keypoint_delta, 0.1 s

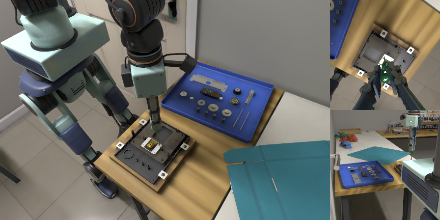R -51 425 342, 0 100 -1, 17 -1 -99, 16. Base. Camera 585, -5 75 65, 100 6 0

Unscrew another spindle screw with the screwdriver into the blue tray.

R500502500493500480506500520 B500500500
